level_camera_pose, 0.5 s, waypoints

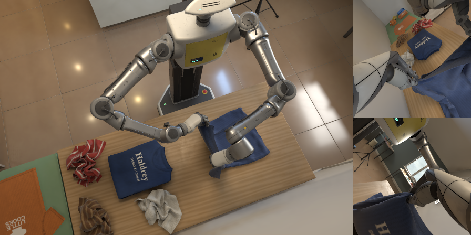R 147 1304 427, 60 80 8, 57 -49 66, 0, tips 17 41 136, 24 55 136, 7 53 136, -11 51 132. L 212 1304 232, 17 98 6, 93 -18 31, 0, tips 17 -41 135, 26 -54 136, 7 -54 136, -11 -51 132. Base. Camera 2459, 0 94 33, 100 0 0
R537826357560580508557451566000t500500500i500500500m500500500r500500500 L553826308517598506593482531000t500500500i500500500m500500500r500500500 B500500500

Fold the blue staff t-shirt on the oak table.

Rt503526489i497484494m499492495 L553826308517598505593483531001t503474490i495514495m499509495r500499500
